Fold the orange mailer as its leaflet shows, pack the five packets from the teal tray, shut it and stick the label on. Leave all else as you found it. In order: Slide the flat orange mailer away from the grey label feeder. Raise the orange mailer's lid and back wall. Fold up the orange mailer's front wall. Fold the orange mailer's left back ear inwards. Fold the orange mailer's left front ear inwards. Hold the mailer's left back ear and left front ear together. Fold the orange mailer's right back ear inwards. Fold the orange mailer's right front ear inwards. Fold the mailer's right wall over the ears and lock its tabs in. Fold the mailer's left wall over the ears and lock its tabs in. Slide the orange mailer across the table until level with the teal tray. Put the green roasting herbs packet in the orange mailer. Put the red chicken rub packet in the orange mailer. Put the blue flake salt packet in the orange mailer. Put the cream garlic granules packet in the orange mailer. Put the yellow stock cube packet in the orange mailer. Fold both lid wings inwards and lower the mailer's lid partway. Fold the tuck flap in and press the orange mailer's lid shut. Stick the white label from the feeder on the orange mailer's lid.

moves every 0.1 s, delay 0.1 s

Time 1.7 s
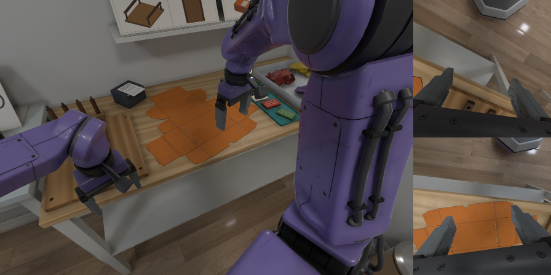C545 R520593366500600500427500432094e529503290 L445612311500600500427500432094e406541238 E457545

hold
B500500498
B499500492
B497500484
B495500475
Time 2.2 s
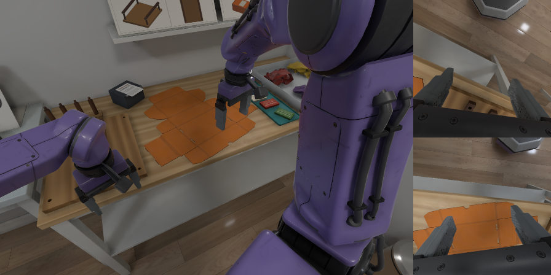C545 R521593366500600500427500432094e529503290 L445612311500600500427500432094e407541237 E457545

B494500467
R502500499 B493500459
R502500500 L501500500 B491500452
B490500446
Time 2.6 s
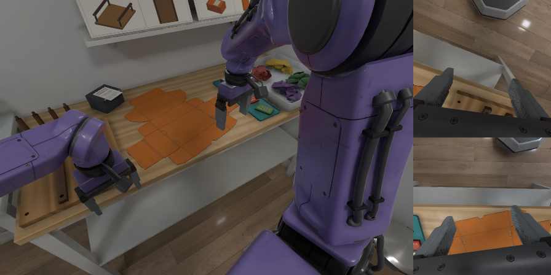C545 R521593366500600500427500432094e527503290 L445612311500600500427500432094e406541236 E457545

B489501440
L502499500 B488501434
B487501429
B486501425
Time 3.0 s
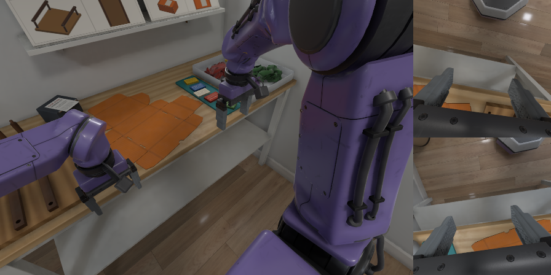C545 R521593366500600500427500432094e527503291 L445612311500600500427500432094e406541236 E457545

B486501422
R501499499 B485501419
L500500500 B485501417
B485501415
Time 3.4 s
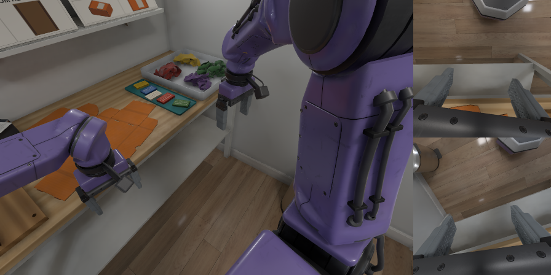C545 R521593366500600500427500432094e526503291 L445612311500600500427500432094e406541235 E457545

B485501415
B484501415
B484501417
B485501419
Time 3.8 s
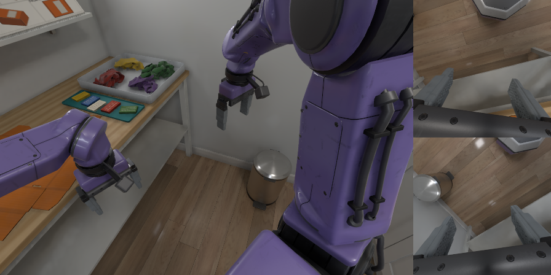C545 R521593366500600500427500432094e526503291 L445612311500600500427500432094e406542235 E457545

B486501422
B487501425
B487501430
B488501435
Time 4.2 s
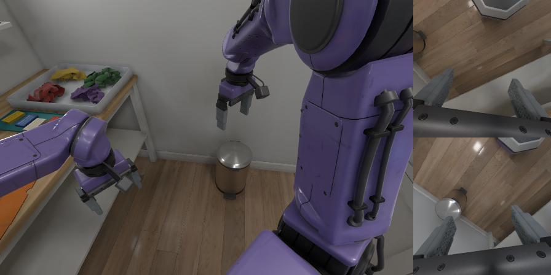C545 R521593366500600500427500432094e527503291 L445612311500600500427500432094e406542236 E457545

B489501441
R499500499 B490501447
L499500499 B492501454
B493501462
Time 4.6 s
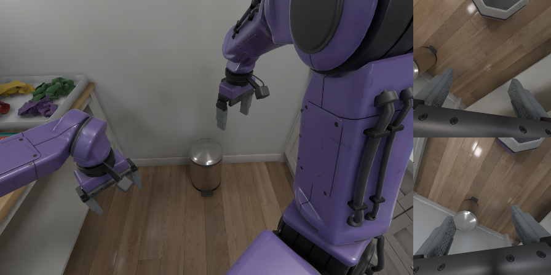C545 R521593366500600500427500432094e527503290 L445612311500600500427500432094e406542237 E457545

R498500500 B494501469
L498500500 B496501477
B498501485
R498500500 L498500500 B499500493
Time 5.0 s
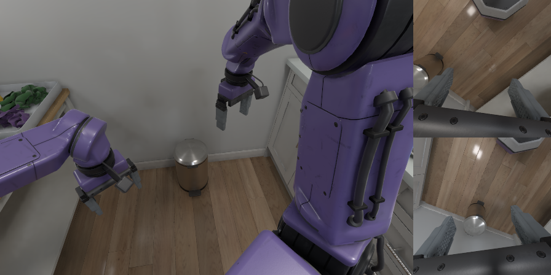C545 R521593366500600500427500432094e528503290 L445612311499600500427500432094e406541238 E457545

B503500498
L499500499 B511500500
R499500501 B521500500
B531500499
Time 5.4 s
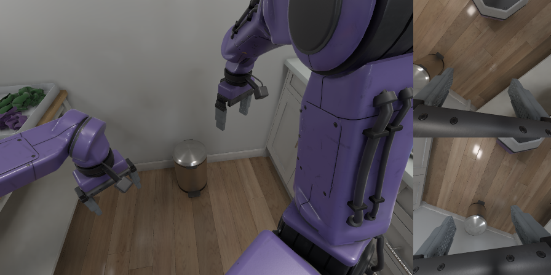C544 R520593366500600500427500432094e528503291 L444612312499600500427500432094e406542239 E457545

B540500498
B548500498
B554500499
B560500499
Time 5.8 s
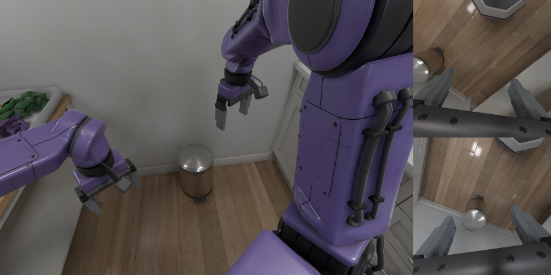C545 R520593366500600500427500432094e531503288 L444612311500600500427500432094e408541236 E457545

B565500499
B568500499
B570500500
B570500500
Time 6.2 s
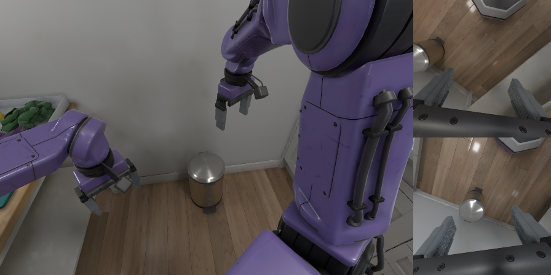C545 R520593366500600500427500432094e531503287 L444612311500600500427500432094e409541235 E457545

B569500500
B567500500
B563500500
B558500500
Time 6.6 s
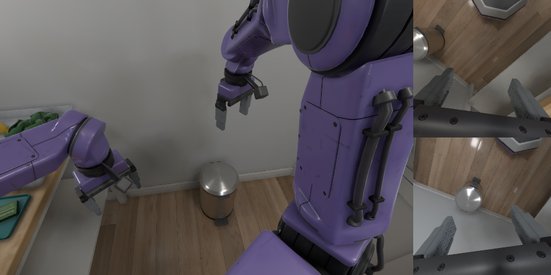C545 R521593366500600500427500432094e531503287 L445612311500600500427500432094e409541235 E457545

B552500500
B544500500
B536500500
B527500500
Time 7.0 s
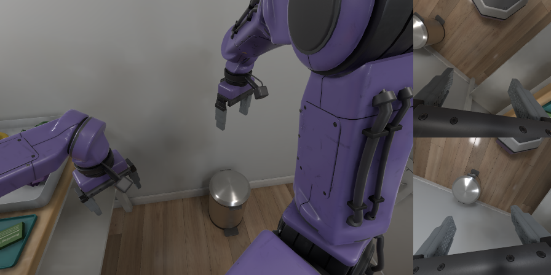C545 R521594365500600500427500432094e531503288 L445612311500600500427500432094e408541236 E457545

B517500500
hold
B501500505
B500500514
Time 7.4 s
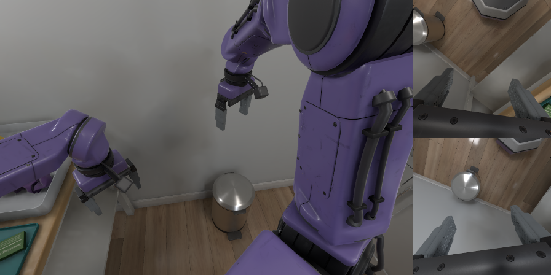C545 R521594365500600500427500432094e529503289 L445612311500600500427500432094e407541237 E457545

B500500525
R497500501 B500500535
R497500500 L498501500 B500500543
L499500499 B500500551
